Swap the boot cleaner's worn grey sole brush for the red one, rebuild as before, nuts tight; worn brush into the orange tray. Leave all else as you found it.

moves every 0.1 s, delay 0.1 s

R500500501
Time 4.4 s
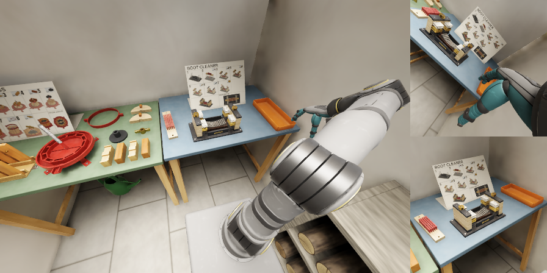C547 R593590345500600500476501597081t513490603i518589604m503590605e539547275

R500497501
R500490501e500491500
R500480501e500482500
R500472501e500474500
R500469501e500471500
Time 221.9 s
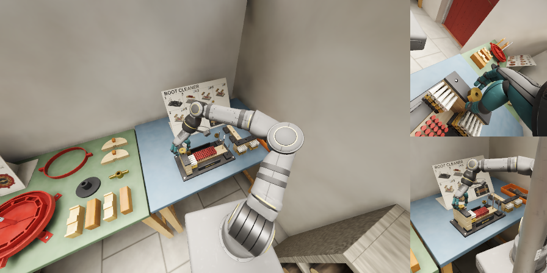C547 R474629346501600501419501441039t513514604i520565606m506565606e558576316

R500500500500424500500t500505500i500494500m500494500
R501499500500425500500i500494500m500494500e438517520
R501499501500425500500t500505500i500494500m500494500e438505509
R500498500500430500500i500494500m500494500e443490498
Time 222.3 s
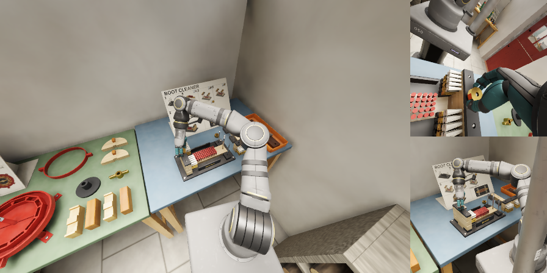C547 R474630346500600500486500401029t513517605i520559606m506559606e541586328

R500496500500449500500t499499500i500493500m500494500
Rm500499500e476487493
Rt499510498i499496498m500496498
R501497501501496500500t501516496i498494497m499495497
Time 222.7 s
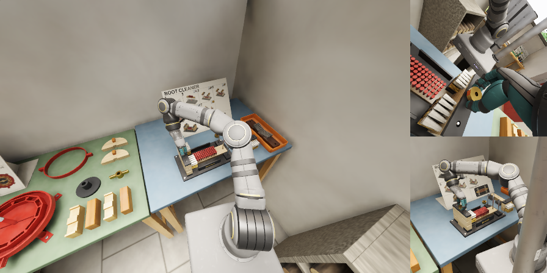C547 R474630346500600500536500407027t513516605i521555606m506556606e527584328

Rt502517496i498492497m499493497
Rt502514497i499492498
R501498500
Rm500494498
hold
hold
R501497500
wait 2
R501498500500522500500t503516496i498490497m500493497
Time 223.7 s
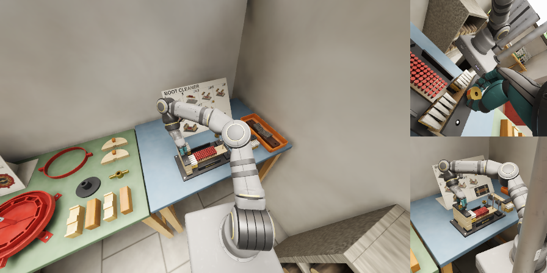C547 R474629346500600500540500408024t513519604i521556606m505555605e526582327

R501498500500544500500t503518496
R502498500500563500500t503520495i498489497m500492497
R502497500500572500500e549478485
R502497501499575500500i498489496
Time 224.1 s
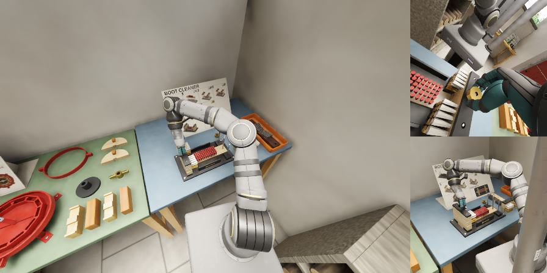C547 R474629346500600501508501400023t513519605i520555606m505555605e532581326

R502497501499577500500
R502497500499577500500e545461456
R502498500499577500500
R502498500499577501500
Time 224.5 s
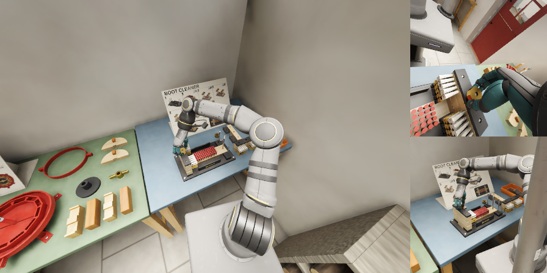C547 R474629346501600501435501424023t512520605i520555605m505555605e548572318

R502497500499577501500t506519494e505449428
R502497500500577501500
R503497500500576500500
R503500500500570500500e462465428
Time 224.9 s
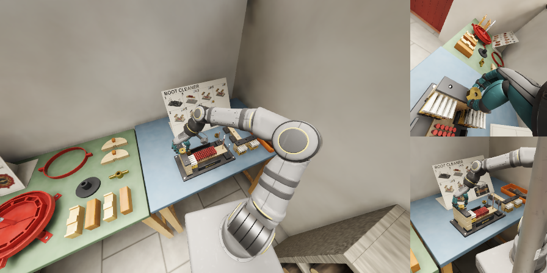C547 R473629346500600500401500484023t512520605i520555605m505555606e552557298

R503503500499563499500e463477442
R503504499499557500500
R502503499499554500500
R502503498499552500500t503517495i498486496m500490496
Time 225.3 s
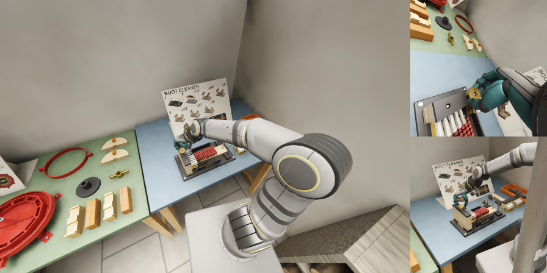C547 R474628346501600500420501560023t514521604i520557606m505556606e542548278

R501504498499552500500
R501503499500557500500
R501503499501563499500
R501502499501569499500
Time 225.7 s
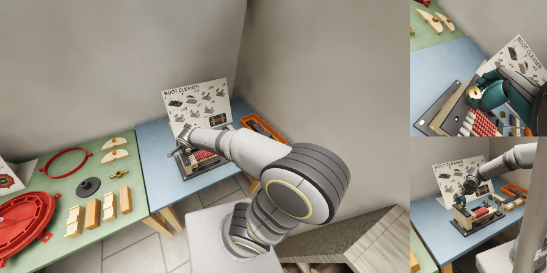C547 R474628346500600498464502593023t514522604i520558606m505557606e534547271

R501502500501572499500
R501502500501575499500
R500502500501576499500e442514521
R500502499501576499500
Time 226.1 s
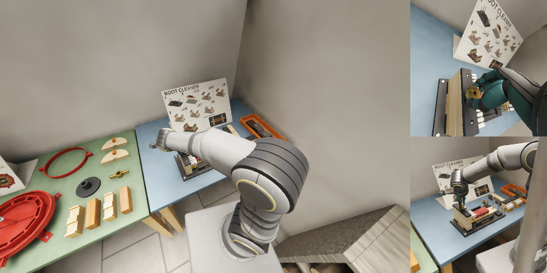C547 R474628347499600499536502593023t515520604i520557606m505555605e522548276

R500502499501576498500
R500502500500576499500
R500502500500576499500
R500502500499576499500t501519495m500493497
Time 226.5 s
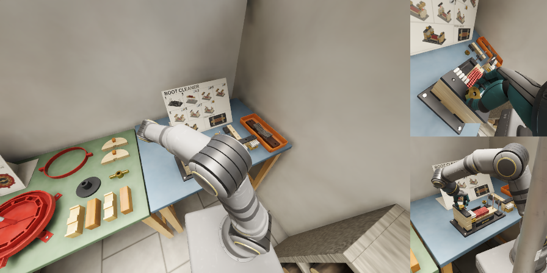C547 R474629346499600500592501539023t515519604i520556605m505554605e505554283

R500501501499576499500t500515496i498490497m500495498
R500501501499576499500t500506499i499496499m500498499
R500501501499573500500t501500500i500501500m500501500
R500501501499555500500t502499500i500502500m500501500
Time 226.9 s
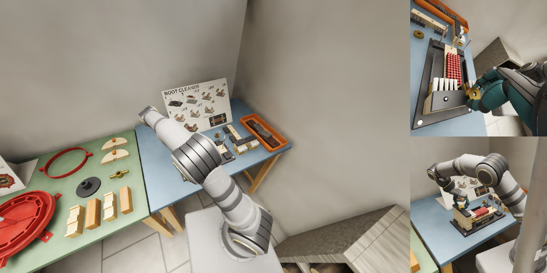C547 R474629346499600501592501461024t513519604i520556605m505555605e495563293

R501501501499534500500t502499500i500502500m500502500
R501500501t502499500i500502500m500502500
Rt500496500i500506500m500506500
Rt499495500i500507500m500508500
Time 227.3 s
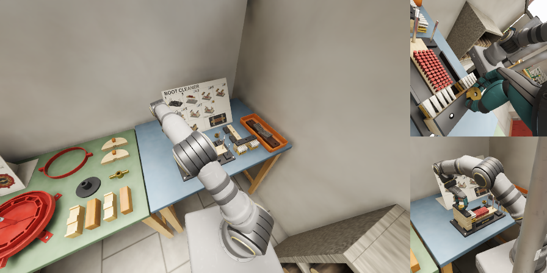C547 R474629346500600501564501423028t515517604i520558605m505557605e495567298

Rt498497500
R501499501500498500500t498500500
R501499500500480500500
R501500500500458500500
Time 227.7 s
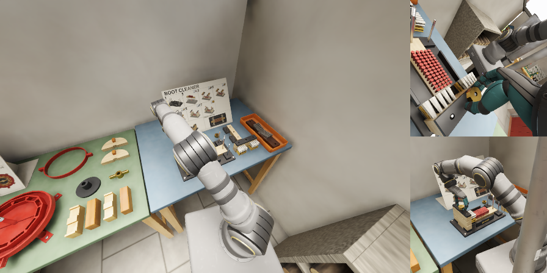C547 R474629346500600500563500422039t513513604i520565605m505565605e495567299

R501500500500439500500
R501499500500430500500
R501499500500426500500
R501499500500424500500
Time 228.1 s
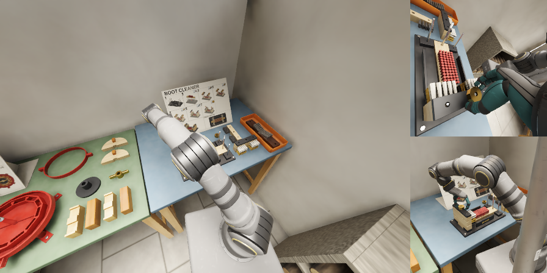C547 R474629346499600500593501462039t513514604i520565605m505565605e495564293

R501499500501423500500
R500499500501423500500
R500499500501423500500
R500500500501424500500
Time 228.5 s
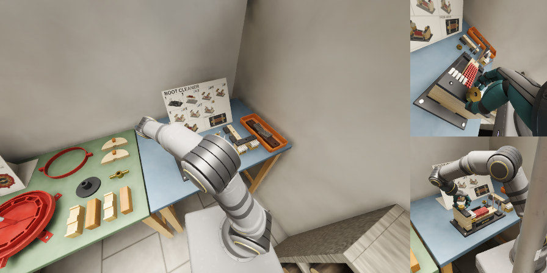C547 R474629347499600500592501540039t513514604i520565605m505565605e505554283

R500500499500424500500
R500500499500425500500
R500499499500426500500
R501499499501428501500
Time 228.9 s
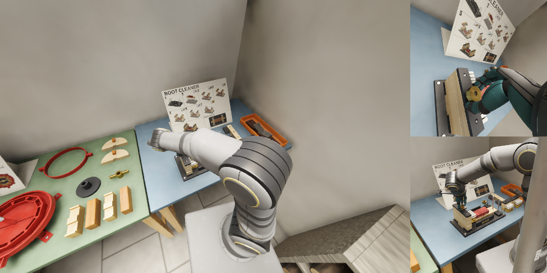C547 R474629346500600499534501594039t513514604i520565605m505565605e522548276

R501499500501433501500e539499493
R501498501501439502500e535501503
R500498502501444502500
R501497503501445502500e540508529
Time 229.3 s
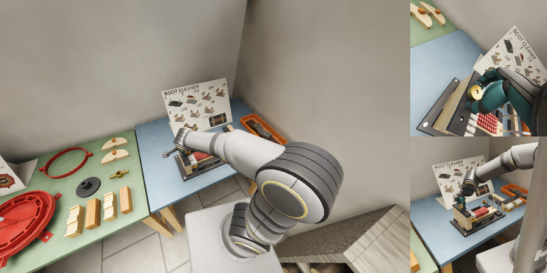C547 R474629346501600498470502595039t513514604i520565605m505565605e534547272

R501498503501444502500
R500500502501440501500e559529562
R500504501500434500500
R500506500499429500500
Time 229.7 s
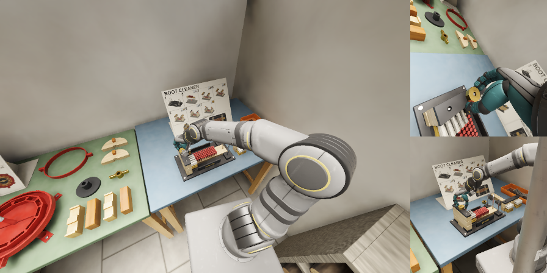C547 R474627346500600500422500563039t513514604i520565605m505565605e548550283

R501506500499426500500
R501505500499424500500
R501504500500424500500
R500503500500424500500
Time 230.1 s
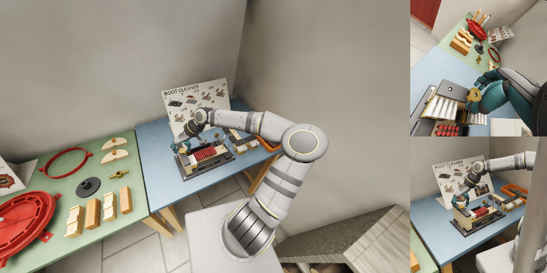C547 R474628346501600500400501494039t513514604i520565605m505565605e561568307

R500501501500424501500
R500500501500424501500t500505500i500495500m501495500
R501500501500424500500
R501500500500425500500t500505500i500494500m500495500e437514518
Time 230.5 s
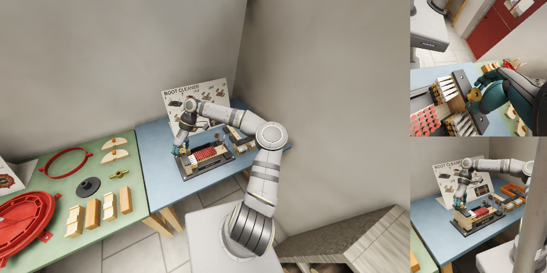C547 R474629346500600501444500417037t513515604i520564605m505564605e550582324

R501498500500425500500t500504500i500494500m500495500e438503508
R500497500500433500500t500499500i500494500m500495500e445488496
R499496499500453500500i500494500m500495500
Rt499501500i500498500m500499500
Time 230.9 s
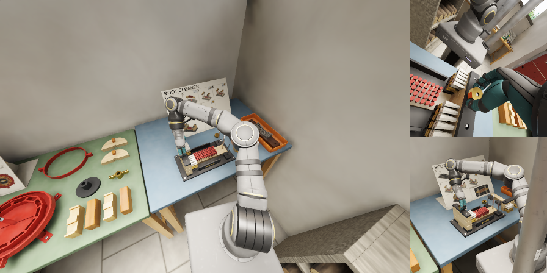C547 R474630346499600500519500402027t514517605i520556606m506558606e532586328

Rt500509499i499497499m500498499
Rt501516497i499493498m500495498
R501498501t502521494i499490496m499492496
hold
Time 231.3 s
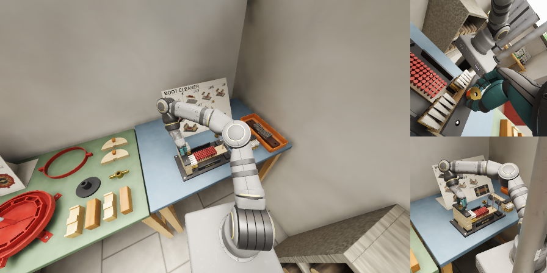C547 R474629346500600500540500408025t513518605i520556606m505556605e527583327

Rt501521494i498488496m500491497
R502498500500508500500m500492498
R502498500500529500500
R502498500500550500500e531488495
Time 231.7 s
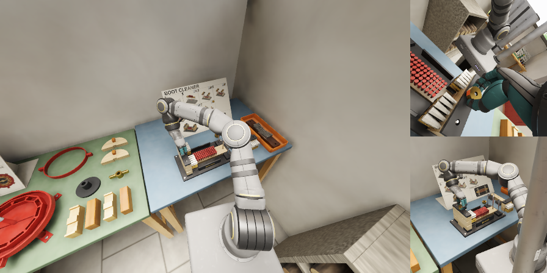C547 R474629346500600500540500408023t513520604i520556605m505555605e527583327

R501498500500565500500
R501498500500573499500t505520494
R501498500499575500500
R501498500499577500500e550465463
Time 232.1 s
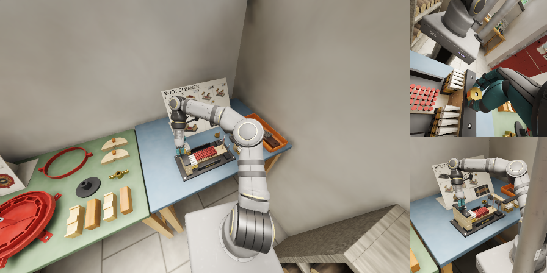C547 R474629346500600501483501401023t511520604i520555605m505555605e537579325

R502498500499577500500
R502498500499577500500
R502498500499577500500t506520494
R502498500500577501500e500449427
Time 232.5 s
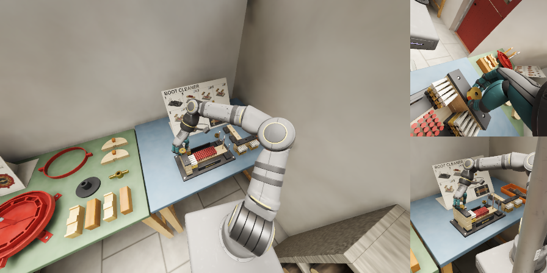C547 R474629346501600501417501444023t511520604i520555605m505555605e551568313

R502497500500577501500
R503498500500574500500
R503500500500568500500e460467431
R503503500499561500500e463479445
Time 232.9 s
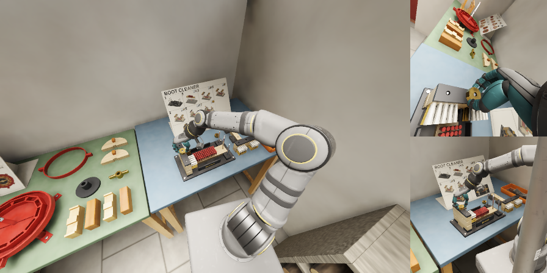C547 R473628346500600500401500510023t512520604i520556605m505556606e549553290

R502503499499556500500t506519495i498486496m500490496
R502503499499552500500
R501503498499550500500
R501504498499552500500
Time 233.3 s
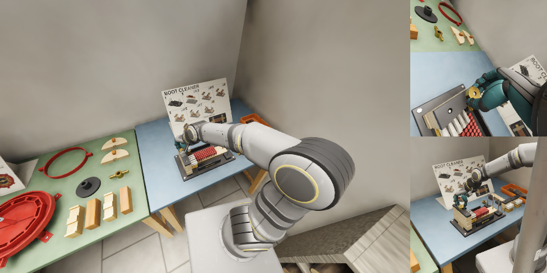C547 R474628346501600500432501574023t514521604i521557606m505556606e539547275

R501503498500557500500
R501503499501563499500
R500502499501569499500
R500502500501573499500t502517495i497484495
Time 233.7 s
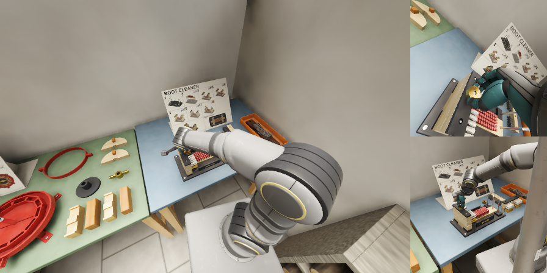C547 R474629346500600498483502599022t515522604i521558606m504556606e531547272

R500502500501575499500
R500502500501576499500e440516522
R500502499501576498500
R499502499500576498500t502520494m501493497
